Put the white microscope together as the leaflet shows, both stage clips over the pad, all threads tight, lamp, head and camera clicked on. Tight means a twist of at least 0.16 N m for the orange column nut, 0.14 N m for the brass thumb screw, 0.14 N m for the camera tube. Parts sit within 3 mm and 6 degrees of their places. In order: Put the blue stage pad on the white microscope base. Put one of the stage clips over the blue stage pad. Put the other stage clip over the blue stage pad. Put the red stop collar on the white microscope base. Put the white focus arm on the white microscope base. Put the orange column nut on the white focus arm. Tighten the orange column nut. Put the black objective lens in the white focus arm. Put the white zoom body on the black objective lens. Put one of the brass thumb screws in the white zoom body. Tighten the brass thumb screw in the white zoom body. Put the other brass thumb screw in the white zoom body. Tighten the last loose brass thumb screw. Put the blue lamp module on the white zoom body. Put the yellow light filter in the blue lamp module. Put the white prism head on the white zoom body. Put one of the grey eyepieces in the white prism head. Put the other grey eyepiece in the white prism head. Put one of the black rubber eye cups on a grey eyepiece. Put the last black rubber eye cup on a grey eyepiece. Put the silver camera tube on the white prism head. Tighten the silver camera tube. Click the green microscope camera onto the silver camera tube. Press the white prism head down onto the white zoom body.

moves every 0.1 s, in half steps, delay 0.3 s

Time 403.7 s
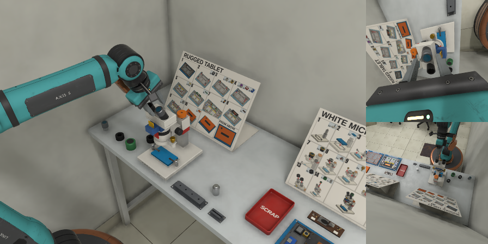C539 R471661471530590531436543436044

R427512564497528521500
R416514573498532524500
R408514576496536525500
R407516575498536525500
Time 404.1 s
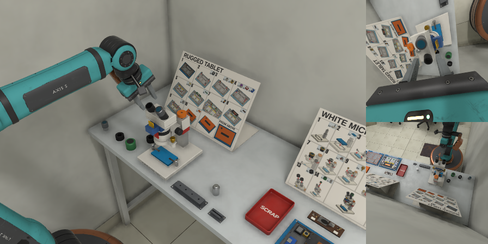C539 R462660478525593527425536444044

R411520573497538524500
R417526565498538521500
R426532559497540521500
R436538551499542519500
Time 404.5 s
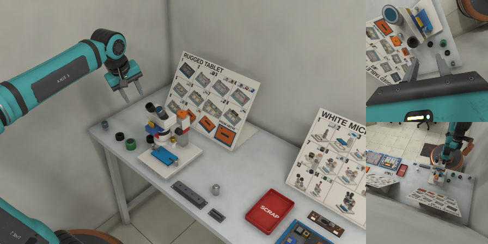C539 R447663491517596520411524461044

R445544544501542517500
R451550540500542516500
R457552539500542514500
R459552540498542514500
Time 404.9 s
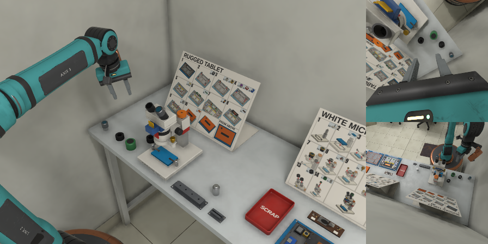C539 R436668500511598515402514483044

R460554538499542514500
R460554536498542512500
R461552537499542512500
R461552538498542512500
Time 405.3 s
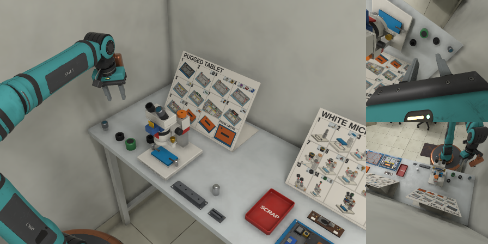C539 R429677508507599512400506507044

R460554536498544513500
R458554536497544511500
R457552535495544510500
R457550537496542510500
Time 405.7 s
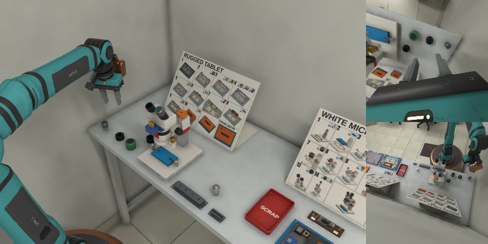C539 R423686514503599510405500531044

R456550539495540509500
R456558541496538509500
R456568542495536508500
R459578542497530507500
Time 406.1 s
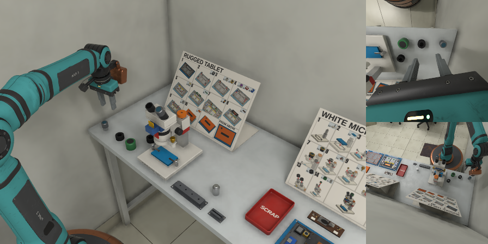C539 R416695521499600506416496554044

R461580541498522504500
R467578535500514503500
R474570530500510503500
R481566521
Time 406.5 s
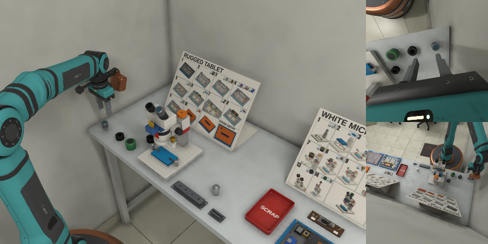C539 R409708528497600504427494568044

R489558511
R493546504
R496532501
R499518499
